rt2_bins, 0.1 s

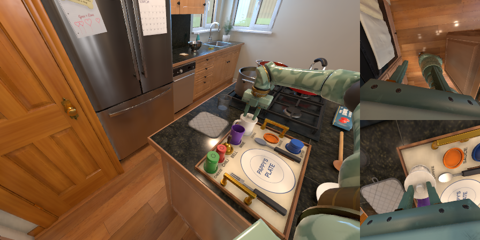R 450 -582 109, 0 0 -100, -94 -34 0, 33. L 407 294 249, 0 0 -100, 1 -100 0, 60. Base. Head -26 39. Camera 130 -38 509, 70 -34 -63, -44 -90 0

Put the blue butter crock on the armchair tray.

0 128 128 138 128 128 128 179 128 128 128 128 128 128 115 128 128 128 128 128
